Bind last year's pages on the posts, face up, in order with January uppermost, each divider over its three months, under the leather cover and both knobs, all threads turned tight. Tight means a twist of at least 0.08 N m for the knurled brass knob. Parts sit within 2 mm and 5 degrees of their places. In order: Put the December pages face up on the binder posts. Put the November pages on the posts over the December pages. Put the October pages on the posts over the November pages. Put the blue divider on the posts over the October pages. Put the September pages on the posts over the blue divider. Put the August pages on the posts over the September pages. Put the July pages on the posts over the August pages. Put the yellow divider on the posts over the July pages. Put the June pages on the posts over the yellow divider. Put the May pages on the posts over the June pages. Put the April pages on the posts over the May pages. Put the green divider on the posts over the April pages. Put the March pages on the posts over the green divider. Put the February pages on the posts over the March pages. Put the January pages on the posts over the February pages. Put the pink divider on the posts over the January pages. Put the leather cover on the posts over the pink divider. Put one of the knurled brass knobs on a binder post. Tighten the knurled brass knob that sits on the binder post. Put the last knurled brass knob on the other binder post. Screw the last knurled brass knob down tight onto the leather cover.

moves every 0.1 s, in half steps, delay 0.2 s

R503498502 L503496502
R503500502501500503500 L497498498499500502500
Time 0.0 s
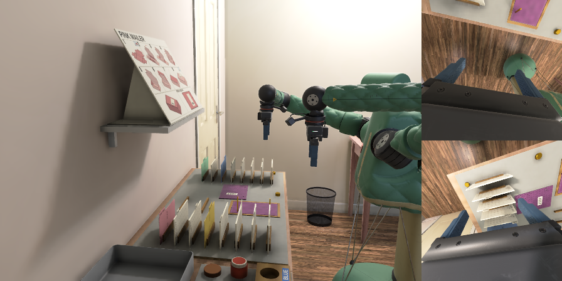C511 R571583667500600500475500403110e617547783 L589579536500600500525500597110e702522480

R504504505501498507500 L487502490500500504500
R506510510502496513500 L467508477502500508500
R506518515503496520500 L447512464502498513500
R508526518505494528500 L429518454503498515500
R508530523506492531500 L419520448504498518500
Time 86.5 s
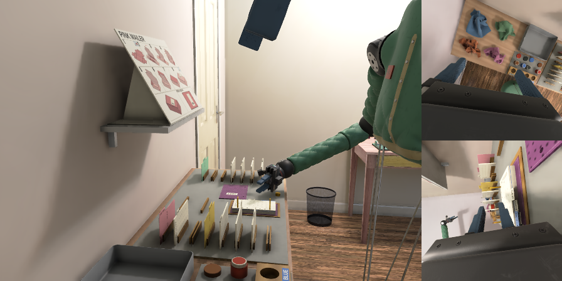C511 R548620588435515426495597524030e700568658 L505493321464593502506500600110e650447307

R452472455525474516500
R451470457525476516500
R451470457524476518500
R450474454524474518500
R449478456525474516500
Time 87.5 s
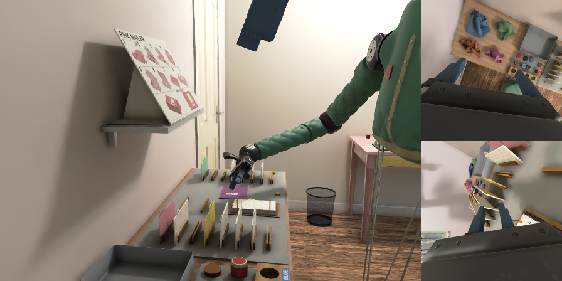C511 R520610564464536414450571550030e653564668 L505493321464593502506500600110e651446307

R450494458525476516500
R450494458524476518500
R450494458524474518500
R448494458525474516500
R447492459525476516500
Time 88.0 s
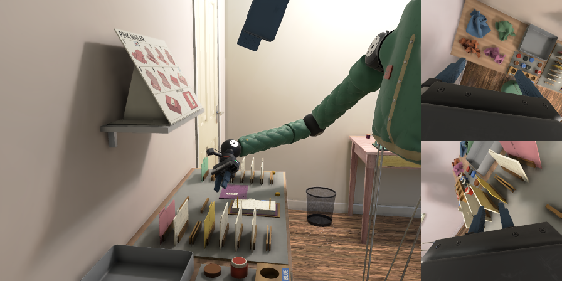C511 R506609552476551417429549551030e630567662 L505493321464593502506500600110e651446307

R447494459524476518500
R447494459526476519500
R447494459526476519500
R447492459524476518500
R449494460525476516500
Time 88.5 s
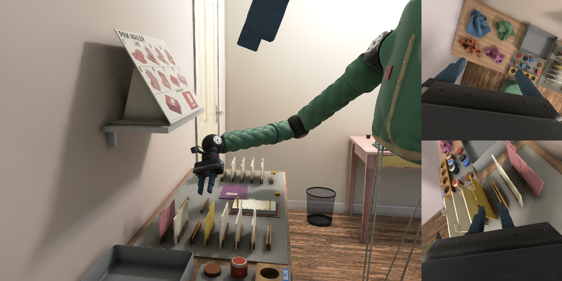C511 R491608541485566427413526542030e608567653 L505493321464593502506500600110e651446307

R448494462525476516500
R450498463523478517500
R456508469521480516500
R469528478515486510500
R483544489509492505500
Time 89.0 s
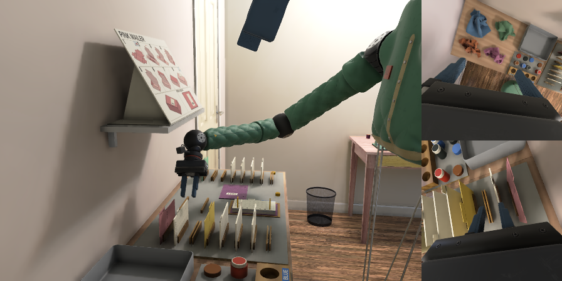C511 R477608531488579440404506526030e587564641 L505493321464593502506500600110e652446307

R495556497505496503500
R499550502
R503536502
R503518502
R502506501
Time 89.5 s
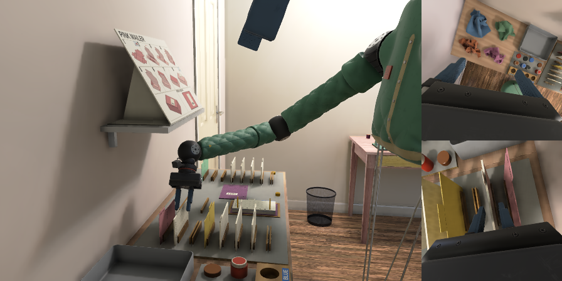C511 R474620528489582444402500520030e582565634 L505493321464593502506500600110e652445308

hold
hold
R503496502
R503496502500500500470
hold
hold
